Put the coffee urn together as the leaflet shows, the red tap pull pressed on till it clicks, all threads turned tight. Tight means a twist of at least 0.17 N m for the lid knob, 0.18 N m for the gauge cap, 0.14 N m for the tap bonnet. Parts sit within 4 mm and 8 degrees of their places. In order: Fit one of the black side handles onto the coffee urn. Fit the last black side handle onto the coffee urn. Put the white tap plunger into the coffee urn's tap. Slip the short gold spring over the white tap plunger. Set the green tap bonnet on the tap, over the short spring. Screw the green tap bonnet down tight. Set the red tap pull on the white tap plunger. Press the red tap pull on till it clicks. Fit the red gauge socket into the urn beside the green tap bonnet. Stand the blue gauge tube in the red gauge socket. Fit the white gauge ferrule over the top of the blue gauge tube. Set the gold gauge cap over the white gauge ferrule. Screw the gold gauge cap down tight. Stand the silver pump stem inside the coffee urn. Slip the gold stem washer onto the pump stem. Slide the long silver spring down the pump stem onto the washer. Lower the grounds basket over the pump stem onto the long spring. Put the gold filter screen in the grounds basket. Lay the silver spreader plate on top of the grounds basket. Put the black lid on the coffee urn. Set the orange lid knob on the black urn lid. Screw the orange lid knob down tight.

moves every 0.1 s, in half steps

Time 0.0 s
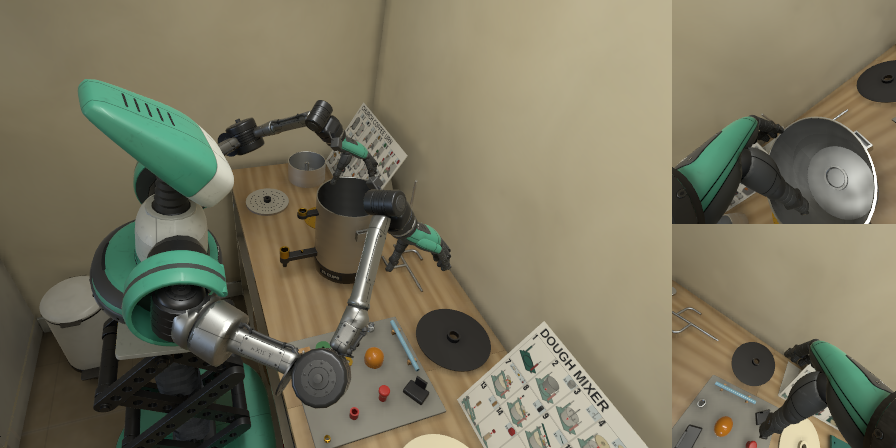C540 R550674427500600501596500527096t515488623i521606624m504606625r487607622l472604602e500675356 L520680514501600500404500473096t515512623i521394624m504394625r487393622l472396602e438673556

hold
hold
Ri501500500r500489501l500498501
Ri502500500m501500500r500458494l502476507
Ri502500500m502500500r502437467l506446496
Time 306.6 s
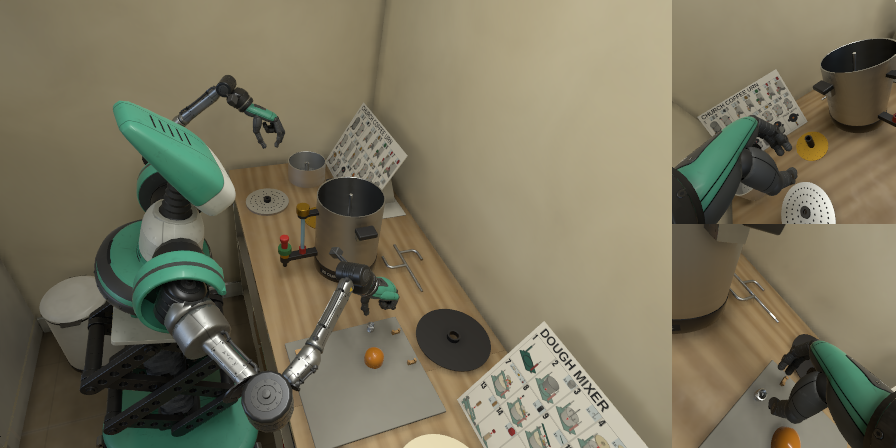C540 R537734446500600501585499552043t515518624i523576626m506576626r490540566l479539560e476704360 L455689575516596479402512484025t515473624i523434626m506433625r490460566l479461560e358699581

R496560492498502500500e488504488
R500532498
hold
hold
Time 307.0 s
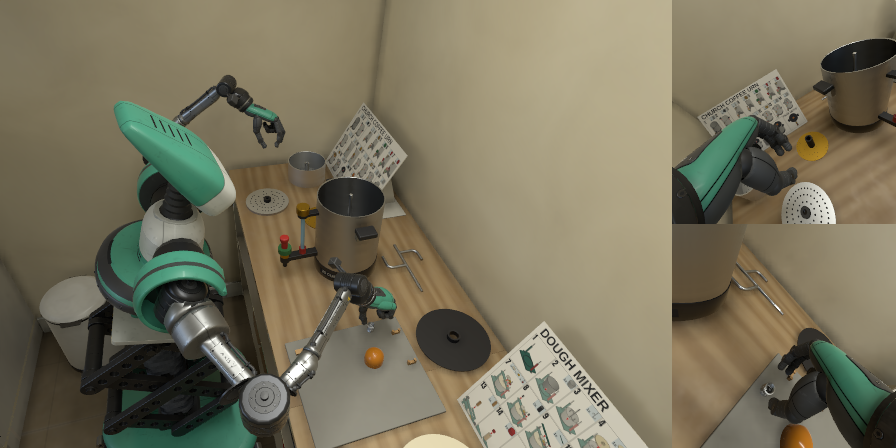C540 R537742445500600500586500552043t515518624i523576626m506576625r490540566l479539560e474705358 L455689575516596479402512484025t515473624i523434626m506433625r490460566l479461560e358699581

hold
hold
R498514500t500505500i500495500m500495500
R494528500
R494542500t500505500i500495500m500495500
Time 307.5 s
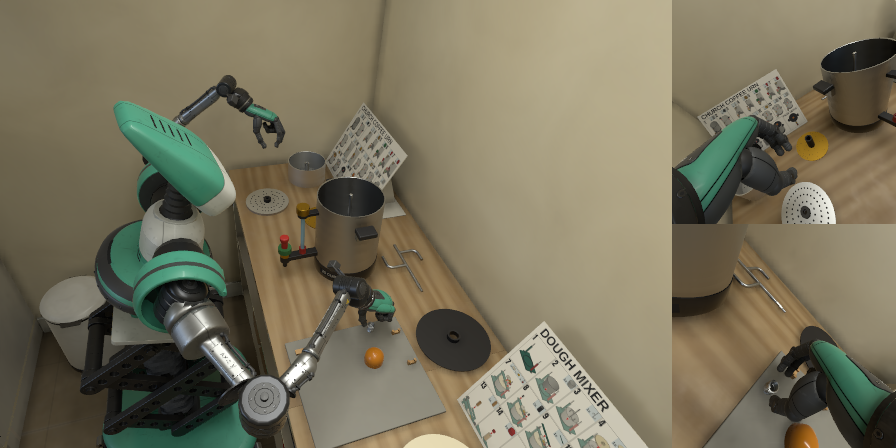C540 R536745445500600500586500551036t515521625i523572626m506572625r490540566l479539560e473705358 L455689575516596479402512484025t515473624i523434626m506433625r490460566l479461560e358700581

R498542500t500504500i500495500m500495500
R500532500t500504500i500495500m500495500
R500516500t500504500i500494500m500495500
Rt500505500i500494500m500495500
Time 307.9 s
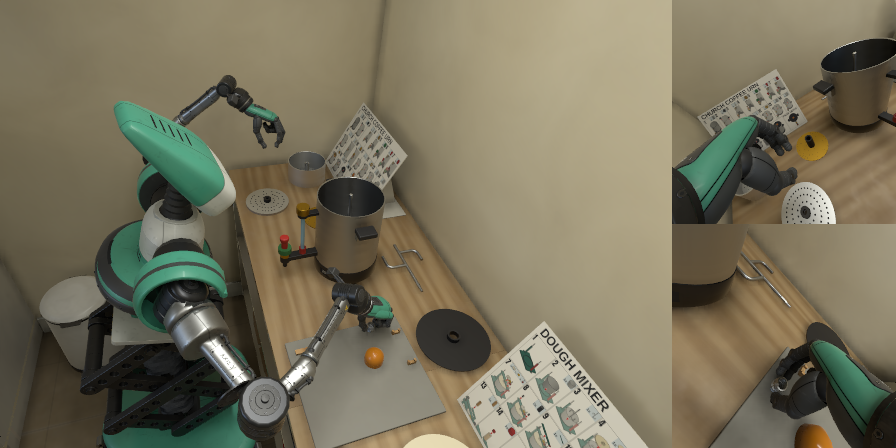C540 R536751445500600500586500551024t515527625i523565626m506566625r490540566l479539560e473707358 L455689575516596479402512484025t515473624i523434626m506433625r490460566l479461560e358700581

Rt500505500i500494500m500495500
R500498500500502500500t500505500i500494500m500495500
Rt500505500i500494500m500495500
Rt500502499i500498499m500499499
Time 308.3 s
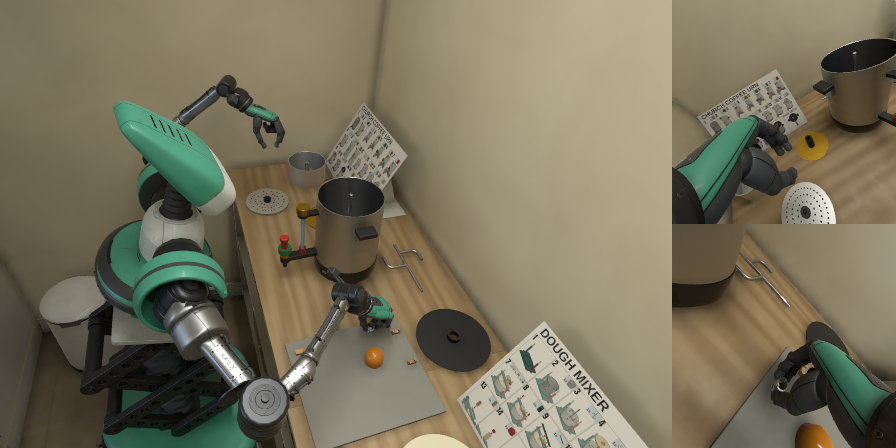C540 R536751445500600500586500551016t515529625i524560626m506561626r490540566l479539560e473707358 L455689575516596479402512484025t515473624i523434626m506433625r490460566l479461560e358700581

Rt500507498i499497499m500498499r500500499l500501499
Rt501511497i499496498m500497498r500500497l501500497
Rt501510497l501501497
Ri499495498m500495498r500500497
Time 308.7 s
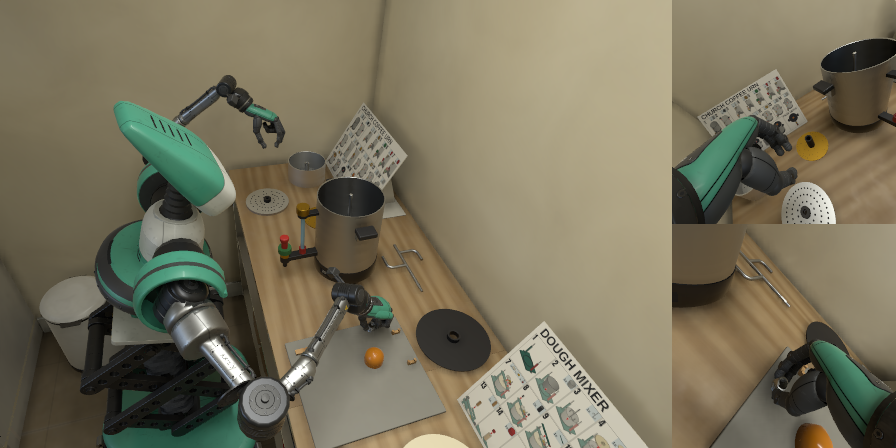C540 R536751445500600500586500551015t515531624i524560626m506561625r490540564l479539557e473707358 L455689575516596479402512484025t515473624i523434626m506433625r490460566l479461560e358700581

Rr500500497l501500497
Rr500500497l500500498
R500488500
R500466500t500509498r500500497l500500498
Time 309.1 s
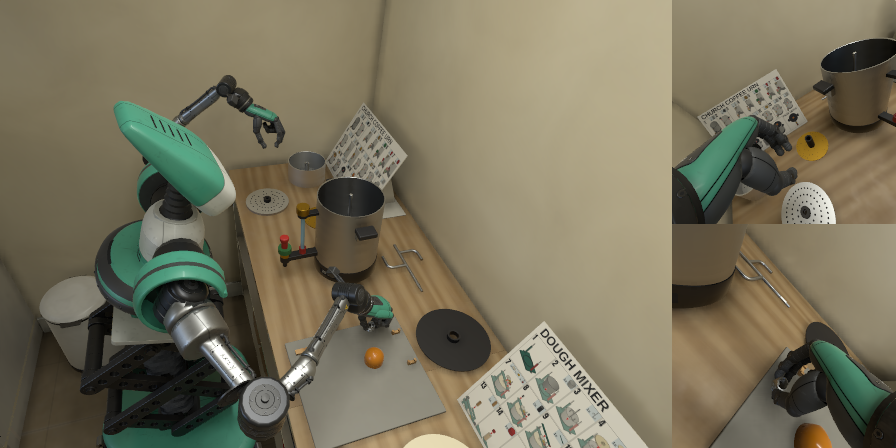C540 R536750445500600500586500551014t516531624i524560625m506561625r490540560l479540555e473707358 L455689575516596479402512484025t515473624i523434626m506433625r490460566l479461560e358700581

R496438502500498500500
R490412508
R482394516502496498500r500501498l500501498
R472386528502494498500
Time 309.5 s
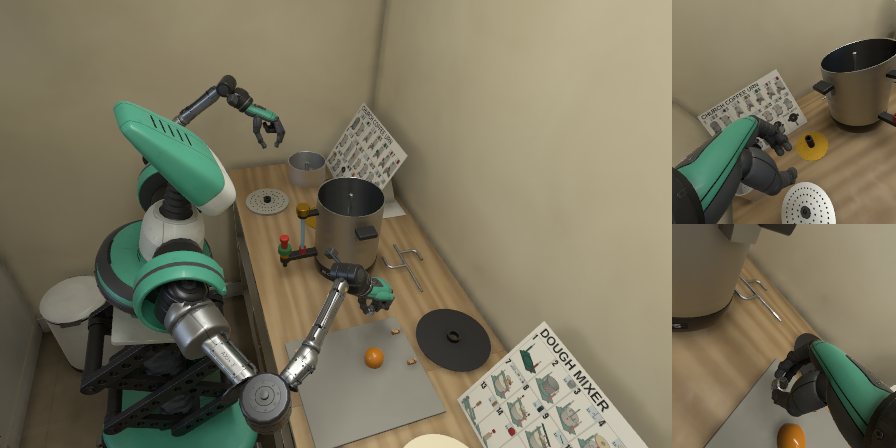C540 R533732447501600501585499552015t515531624i524560625m506561625r490540557l479540552e475704359 L455689575516596479402512484025t515473624i523434626m506433625r490460566l479461560e358699581

R466384536502492498500e526472522
R464384544502490498500r499501499l500501499e534470534
R464386550502492498500e540468544
R466390558502492498500
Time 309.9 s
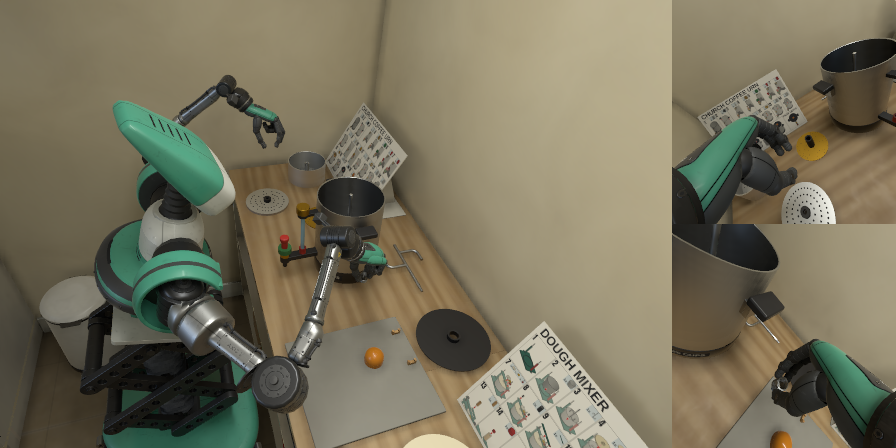C540 R527712454502600502582497557015t515531624i524560625m506561625r490541556l478541551e481698365 L455689575516597479402512484025t515473624i523434626m506433625r490460566l479461560e358699581

R470394566502492498500r500502499
R474398574502490500500
R475406582500490500500
R479412592500490500500
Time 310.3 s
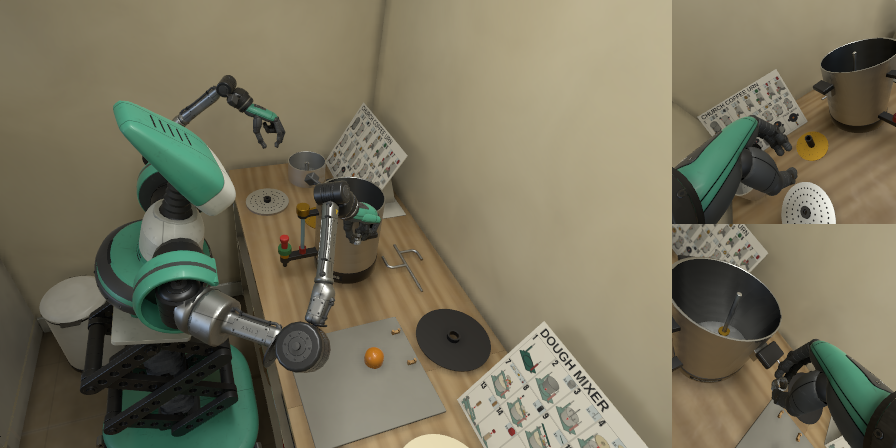C540 R521690471503600503578496563015t515531624i524560625m506561625r490543556l478541551e491691381 L455689575516597479402512484025t515473624i523434626m506433625r490460566l479461560e358699581

R483424600500488500500e529446604
R489434608500488500500e519446606
R491446614500486500500e509448608
R495456620500486502500e499450610
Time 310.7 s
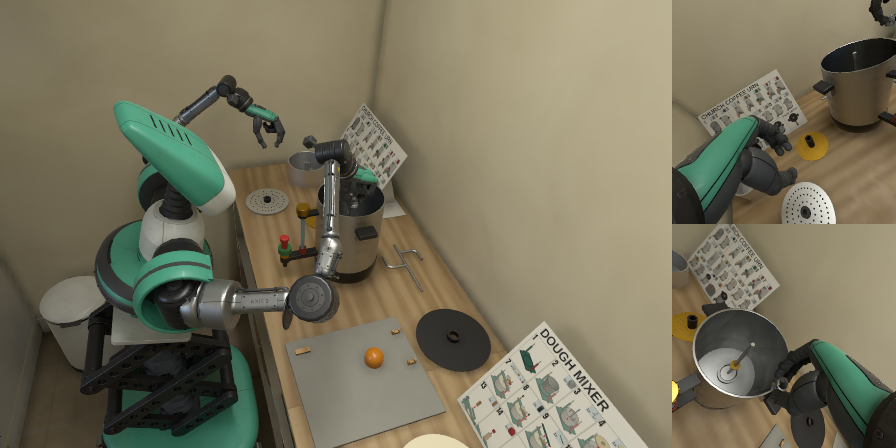C540 R519677493501600502572497570015t515531624i524560625m506561625r490543556l478541551e495680403 L455689575516597479402512484025t515473624i523434626m506433625r490460566l479461560e358699581

R497474618500486502500e493464608
R499496610500486500500e489478594
R501520584500488500500e492500564
R504538544 Le502502500
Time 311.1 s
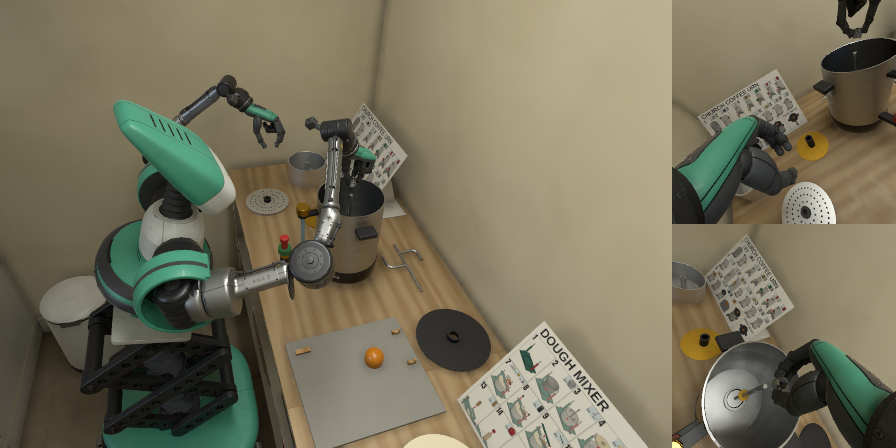C540 R518677513500600501565499576014t515531624i524560625m506561625r490543556l478541551e494674422 L455689576516596479402512484025t515473624i523434626m506433625r490460566l479461560e358699581

R502540512
R502524498
hold
hold
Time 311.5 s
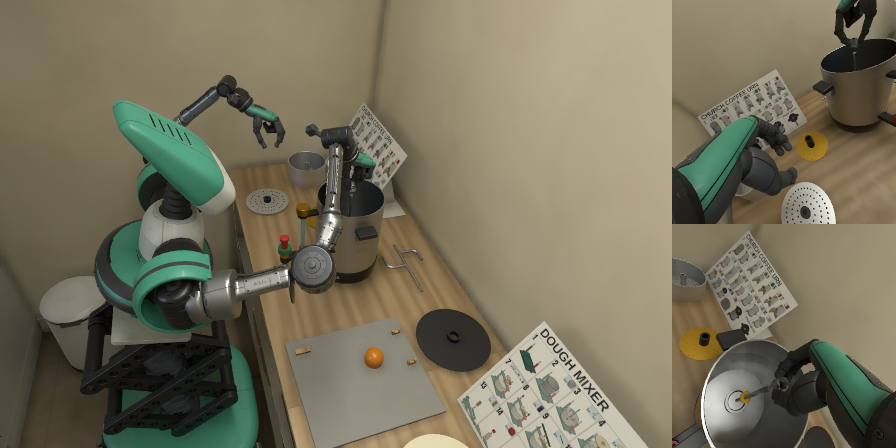C540 R519681513500600502565499576014t515531624i524560625m506561625r490543556l478541551e494677422 L455689575516597479402512484025t515473624i523434626m506433625r490460566l479461560e359700581

R498500500
R498502500
R498508500
R496514500
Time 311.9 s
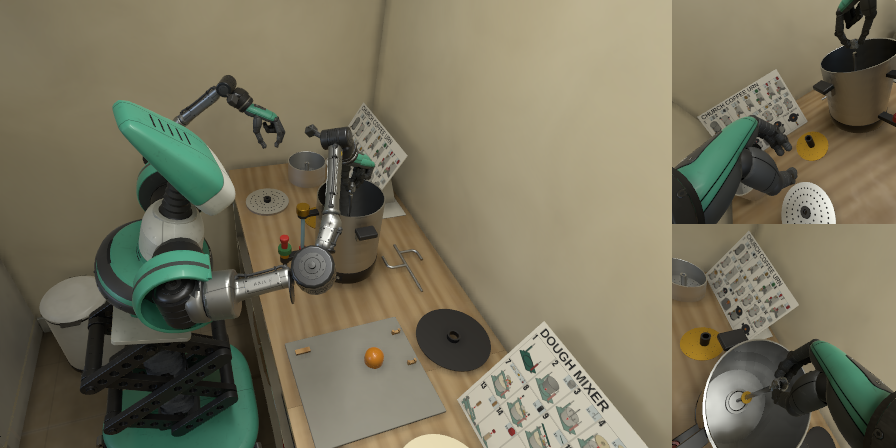C540 R518682513500600502565499576014t515531624i524560625m506561625r490543556l478541551e495678421 L455689575516596479402512484025t515473624i523434626m506433625r490460566l479461560e359700581

R496514500
R498512500
R500510500
R500512500
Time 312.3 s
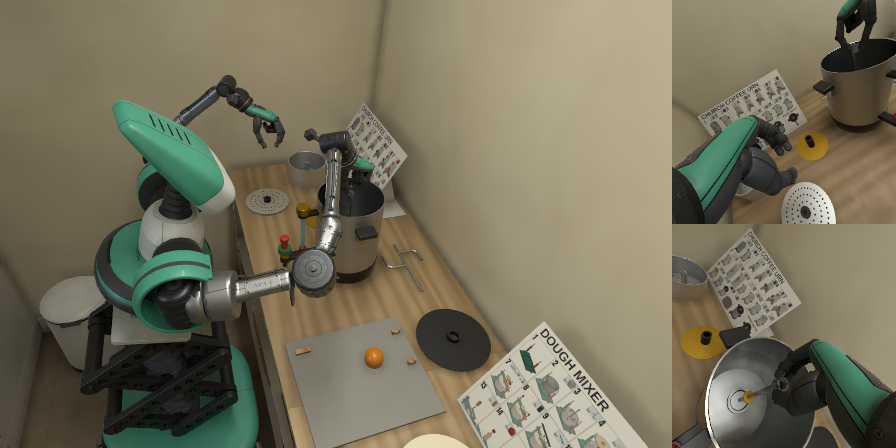C540 R518685514500600502565499576014t515531624i524560625m506561625r490543556l478541551e495679421 L455689575516596479402512484025t515473624i523434626m506433625r490460566l479461560e359700581

R500522500
R500534500
R500544500
R498546500
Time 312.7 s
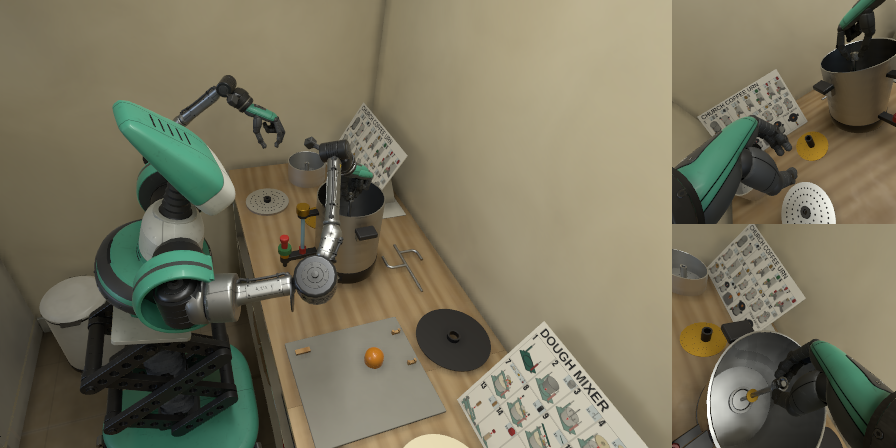C540 R518692514500600502566499576014t515531624i524560625m506561625r490543556l478541551e496683419 L455689575516596479402512484025t515473624i523434626m506433625r490460566l479461560e359700581

R498540500
R500528500
R500514500
hold
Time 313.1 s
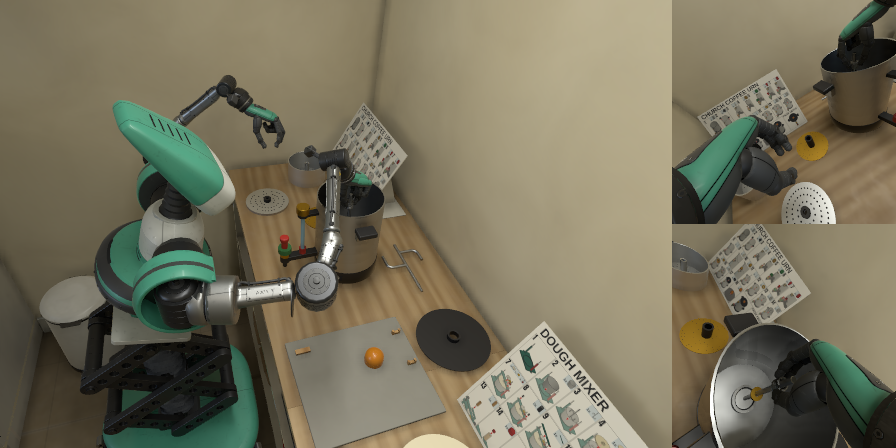C540 R518697514500600502566499576015t515531624i524560625m506561625r490543556l478541551e496687418 L455689575516596479402512484025t515473624i523434626m506433625r490460566l479461560e359700581

hold
R500500500t501507498i500497499m500496499 L508510516502496502500t500503500i500497500m500497500
R500502500t500502500i500499500m500499500 L518520536504490504500t500507500i500492500m500492500
Rt500499500i500501500m500501500 L530534558504482506500t500507500
R500500500t500499500m500501500 L540544574504476508500
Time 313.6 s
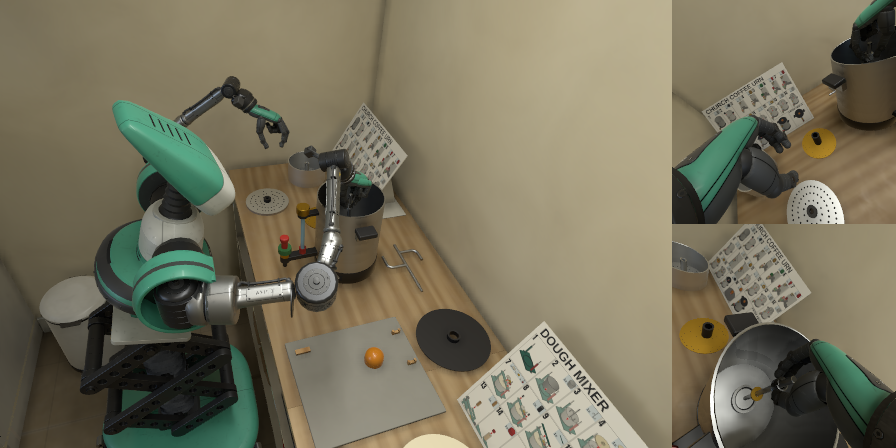C540 R518698514500600502566499576016t515530625i524560626m506562626r490543556l478541551e496687418 L458692582514597482403510479037t515479624i523427626m506427625r490460566l479461560e359699582

R500496500t500498500i500502500m500502500 L545552588506472510500
R498492500t500498500i500503500m500503500 L549556594508470510500
R498474500t500495500i500507500m500506500r500499501l500499501 L551556598508470510500
R498450498i500507500r500499502l501498503 L551558600510470510500
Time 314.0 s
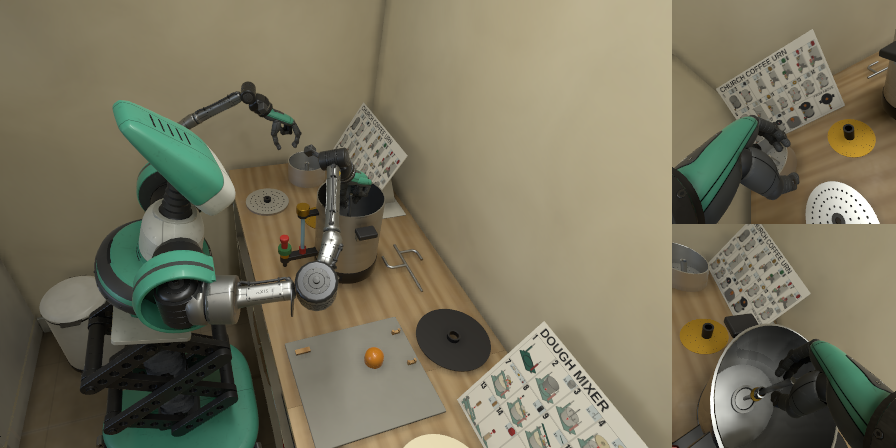C540 R518696514500600502566499576023t515527625i524564625m506566626r490543556l478541551e496686418 L468703600510599488408505461040t515481624i523426626m506425625r490460566l479461560e365694585

R498422488504502502500m500504500r500498506l500499504e496458506 L551558600510470508500
R492410470508504506500t500499500r500499504e496456490 L549558598510468508500
R482426430514512516500l501499505 L549560598508466510500
R473452394520518524500r500498503l501499504 L549560592510466510500
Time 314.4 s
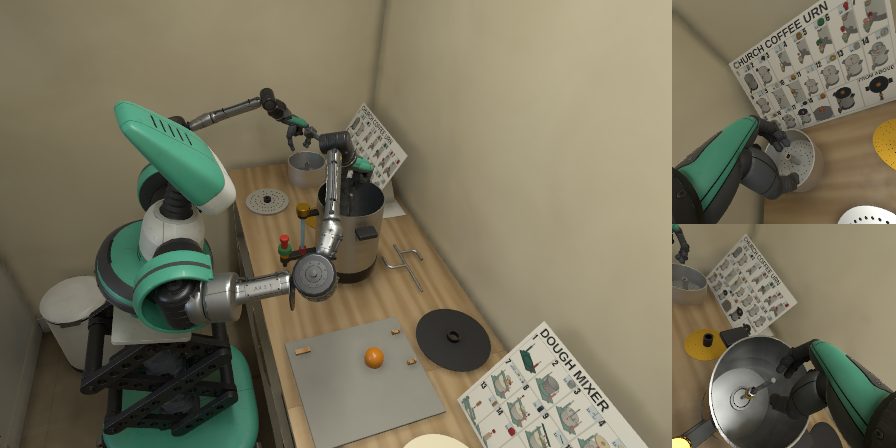C540 R516680508496600507568498573031t515524625i524569626m506569626r490541561l478540556e496679415 L478715620505600494418501442040t515481624i523426626m506425625r490460566l479461560e376691588

R467482370524520526500r500498503l501499504 L543572578510470510500
R465492364522518526500r500499503 L536574560510474508500
R461498366520518524500l500500501e479542370 L520570536506482504500
R461498368520518524500r500501501 L506558516
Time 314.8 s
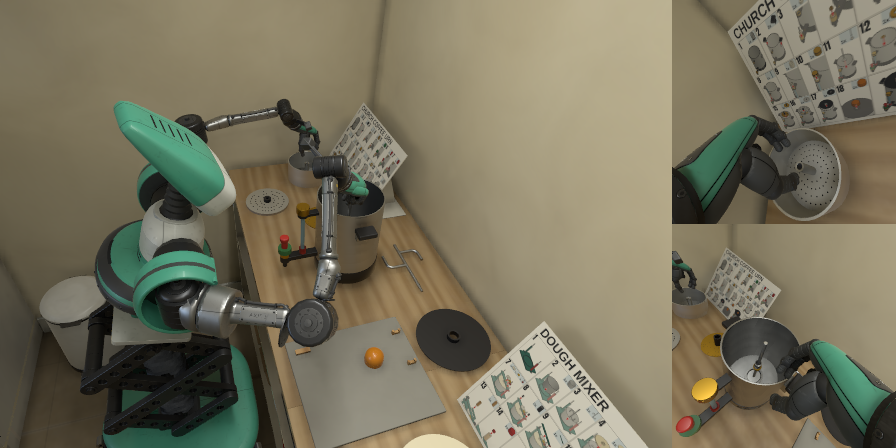C540 R509677483481595524577499563031t515524625i524569626m506570626r490539564l479539559e494688391 L485730633500600499430499429040t515481624i523426626m506425625r490460566l479461560e387690589

R459498366520516524500r500501501 L498534504
R461498366520516524500r500501501
R463498372518516524500r500500501
R467500382516514522500
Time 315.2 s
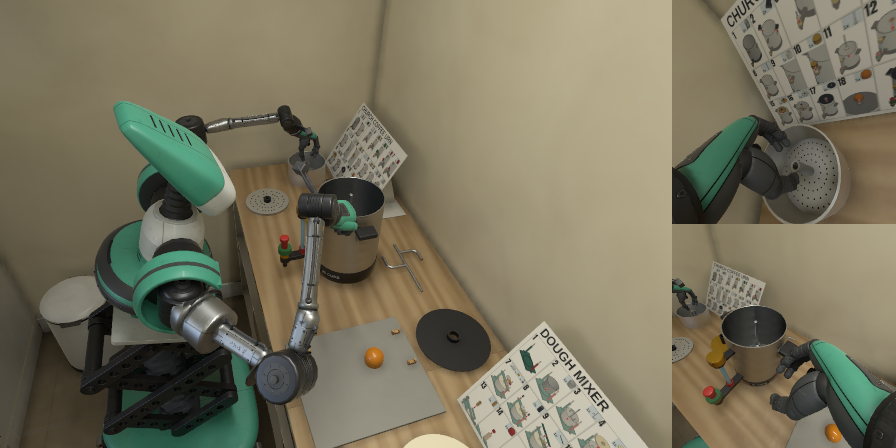C540 R501677460473588539584502555031t515524625i524569626m506570626r490540565l478539560e482695365 L485734634500600500430500428040t515481624i523426626m506425625r490460566l479461560e387691589

R471500406514510518500
R478500430510508514500
R488500462
R496500486
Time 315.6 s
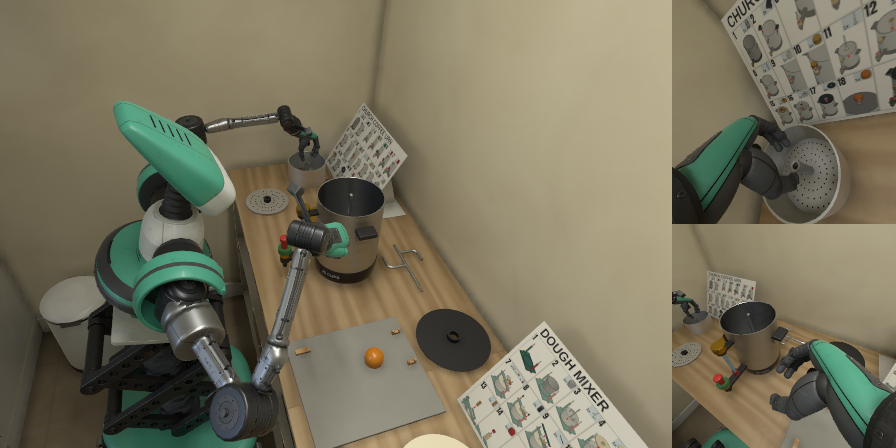C540 R495676443467581549587506549031t515524625i524569626m506570626r490540566l478539560e466695350 L485734633500600500430500428040t515481624i523426626m506425625r490460566l479461560e386691589

hold
hold
hold
hold
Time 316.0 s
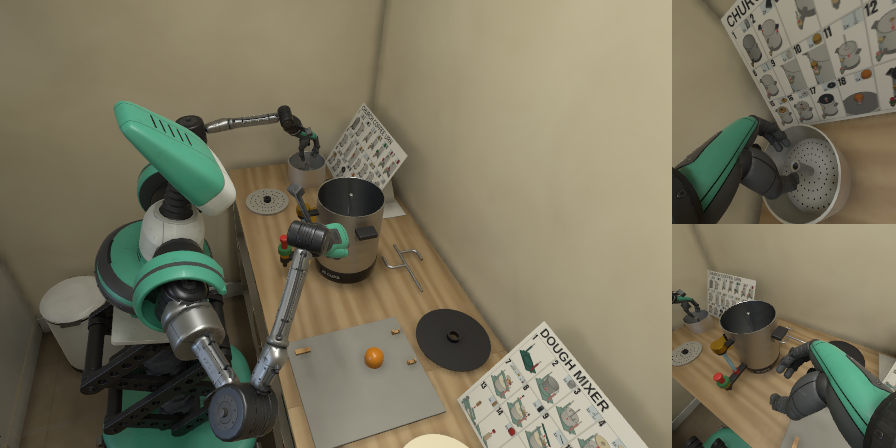C540 R495676443466581548587507549031t515524625i524569626m506570626r490540566l478539560e466695350 L485734634500600500430500428040t515481624i523426626m506425625r490460566l479461560e387691589

hold
R498500500
hold
hold
R500500498 L498498498
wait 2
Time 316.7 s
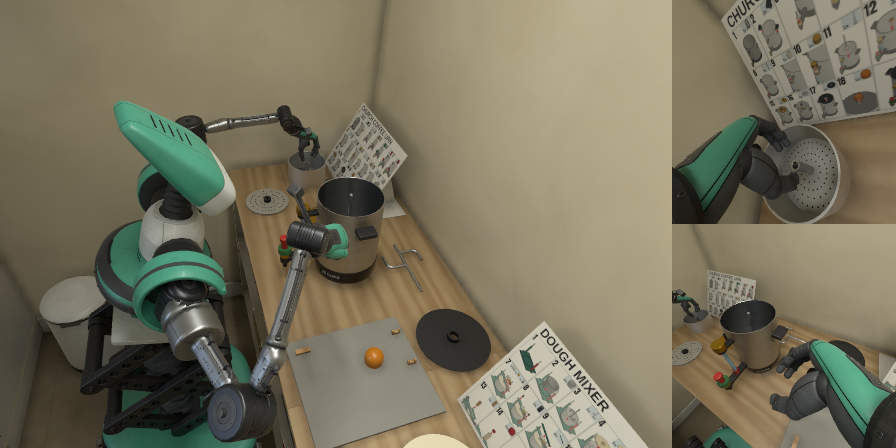C540 R495676442466581548587507549031t515524625i524569626m506570626r490540566l478539560e465695350 L485734633500600500430500428040t515481624i523426626m506425625r490460566l479461560e386691589

L494514500t500495500i500506500m500505500
L490530500
L490544500t500495500i500506500
L498544500t500496500i500506500m500505500
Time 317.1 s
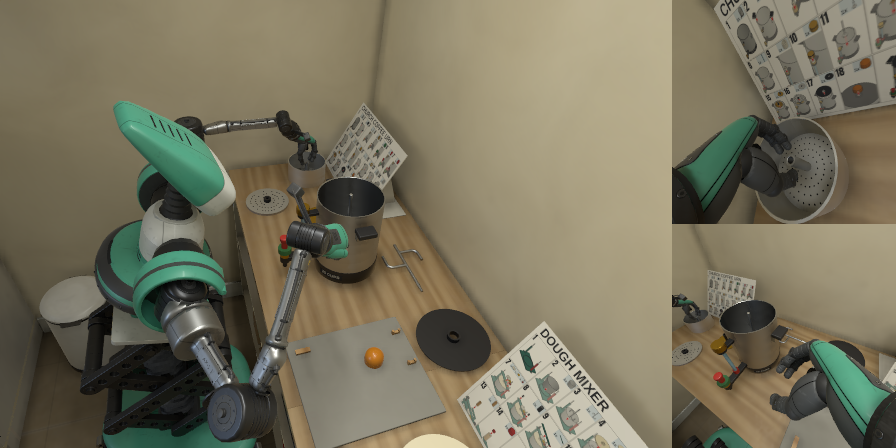C540 R495676442466581548587507549031t515524625i524569626m506570626r490540566l478539560e465695350 L483740633500600500430500428029t515475624i523432626m506430625r490460566l479461560e385692589

L500532500t500497500i500506500
L500514500t500496500i500506500m500505500
Lt500496500i500506500m500505500
Lt500496500i500506500m500505500
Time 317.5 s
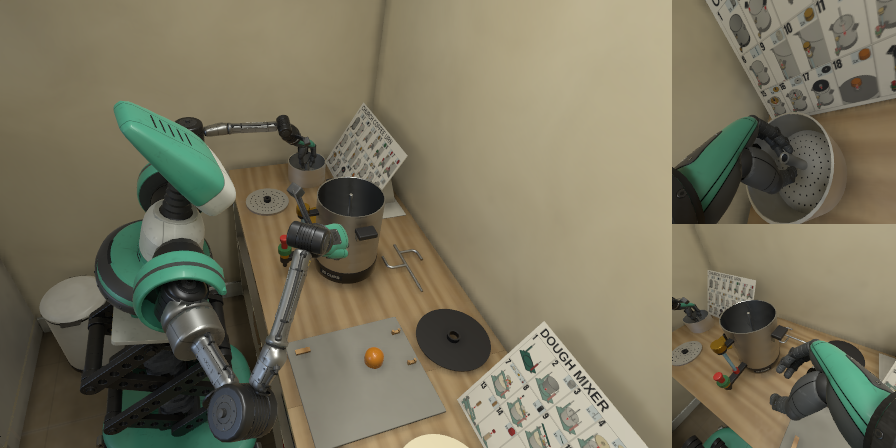C540 R495676442466581548587507549031t515524625i524569626m506570626r490540566l478539560e465695350 L484743633500600500430500428018t516471624i524440626m506437625r490460566l479461560e385692589

Lt500496500i500502499m500505500
Lt499496500m500505500
Lt499498500m500505500
Lt500501500m500505500
Lt500495499i500501500m500501499
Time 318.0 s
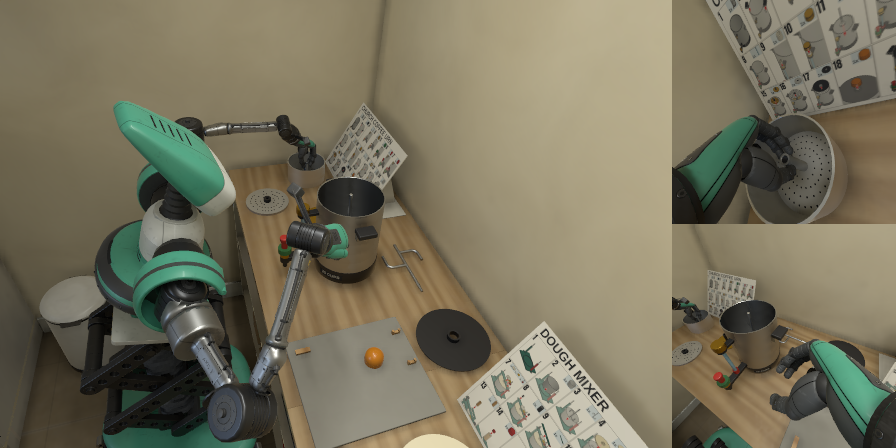C540 R495676442466581548587507549031t515524625i524569626m506570626r490540566l478539560e465695350 L484743633500600500430500428013t515470625i524441625m507443626r490460566l479461560e385692589

Lt501489497i499504499m500503498r500500497l500499498
Ll501500497
Lt500491497r500500497l501500497
Li500504499m499505498r500500497l501500498
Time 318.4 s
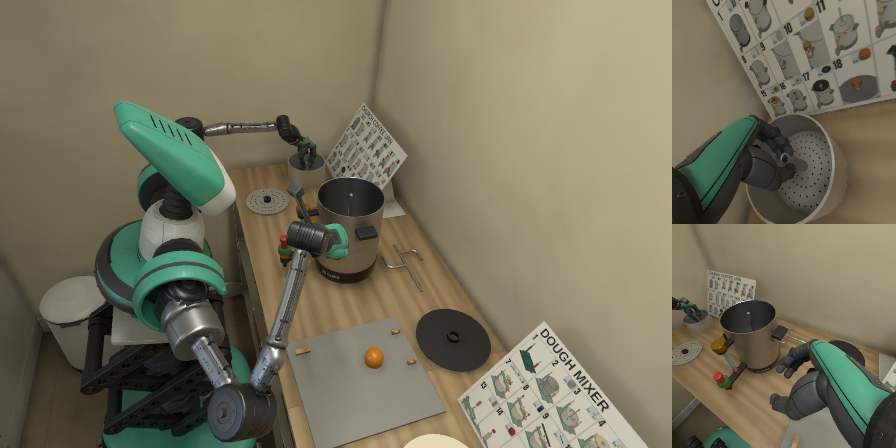C540 R495676442466581548587507549031t515524625i524569626m506570626r490540566l478539560e465695350 L484743633500600500430500428010t515467624i523441625m507442625r490460563l479461556e385692589

L500488500r500500497l500500498
L500466500r500500497l500500498
L504436492500504500500
L508412476500508500500i499505499r500500497l500499498
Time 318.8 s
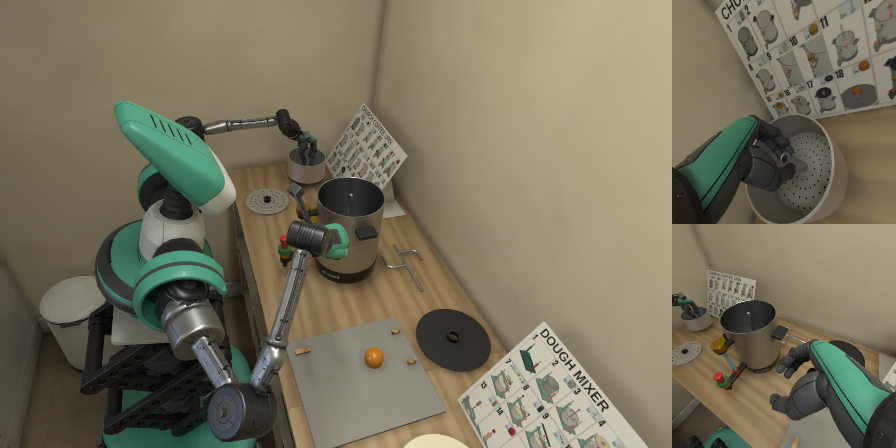C540 R495676443466581548587507549031t515524625i524569626m506570626r490540566l478539560e465695350 L484736633500600500429500429010t515467624i524441625m506442625r491460560l479461554e385692589

L516402454498516500500t501490497i499506498m500505497l500499498
L522402432498524500500t501489497m500506497r500499498l500499498e508480502
L529406416498528500500t501488497e512478502
L531408408498528500500r499499499l500499499e518478502
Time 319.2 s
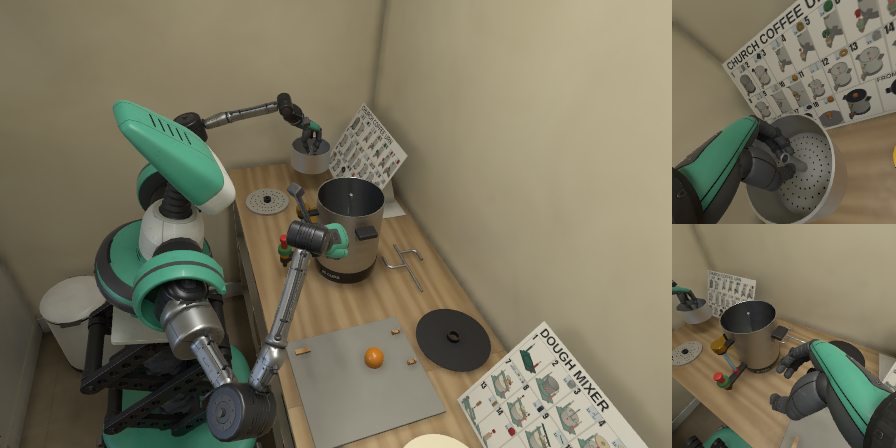C540 R495676442466581548587507549031t515524625i524569626m506570626r490540566l478539560e465695350 L488718621501600499420500440009t515467624i524442625m506442625r491460558l479459552e386688589

L531414406498528500500r499499499e526480500
L533414406498526500500i498506498l500499499e530476496
L533416404498524500500e534470496
L531416402498522500500r500498499e538466494
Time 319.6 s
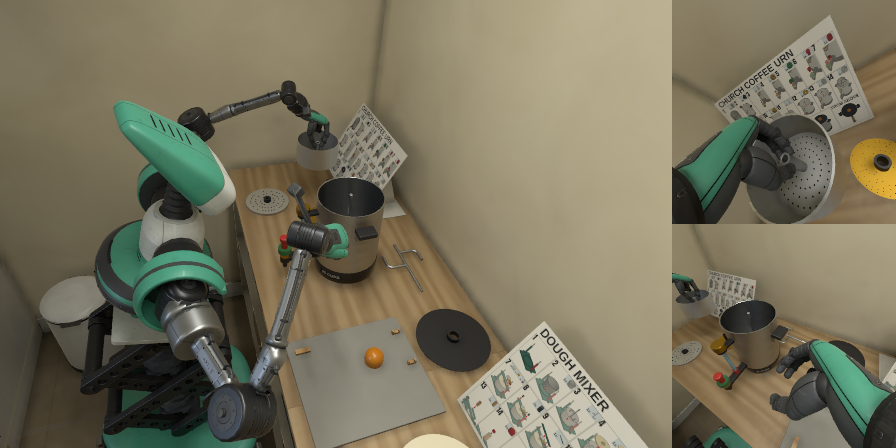C540 R495676442466581548587507549031t515524625i524569626m506570626r490540566l478539560e465695350 L494702602500600498411499455009t515467624i524442625m506442625r490459557l478458551e392683589

L531418400498522498500
L533420400498522498500
L533424398500522500500
L533426396500522500500
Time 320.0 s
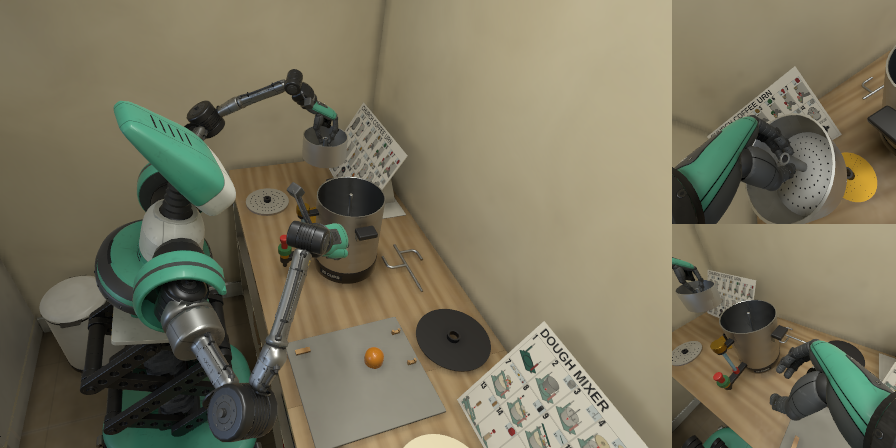C540 R495676442466581548587507549031t515524625i524569626m506570626r490540566l478539560e465695350 L500686582501600498405500469009t515467624i523442625m506442625r490457556l478458551e401676587

L533430394500522500500e552458478
L533434392500522498500e552456474
L533440388500522498500e554458470
L533446386500522500500e556458464
